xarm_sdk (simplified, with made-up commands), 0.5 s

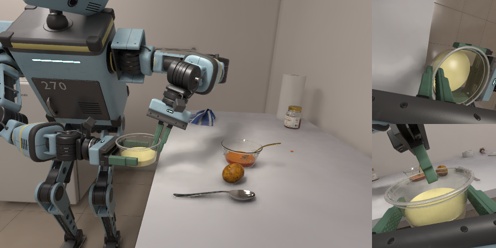R 459 351 792, 10 99 0, 99 -10 0, 106. L 464 402 815, 16 -31 -94, -7 -95 30, 7. Camera 1107 474 1074, -96 1 -28, -1 100 5
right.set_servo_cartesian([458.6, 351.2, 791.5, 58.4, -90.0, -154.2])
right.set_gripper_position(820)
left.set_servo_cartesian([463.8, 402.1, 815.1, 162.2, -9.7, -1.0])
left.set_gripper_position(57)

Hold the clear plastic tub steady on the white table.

right.set_servo_cartesian([458.5, 351.2, 792.5, -34.1, -89.9, -61.9])
right.set_gripper_position(774)
left.set_servo_cartesian([463.8, 402.2, 815.1, 162.0, -9.7, -1.1])
left.set_gripper_position(250)
